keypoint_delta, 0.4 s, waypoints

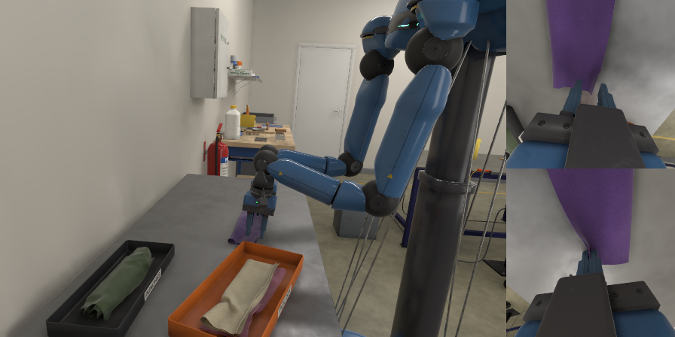R 53 454 1132, -6 100 1, -98 -6 17, 4. L 31 431 905, -8 100 2, 98 8 -17, 32. Base. Camera 469, 1 24 97, 100 -5 0

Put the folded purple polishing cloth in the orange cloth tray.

R500503501505501498496501500 L498501501504500498495500500 B500500500
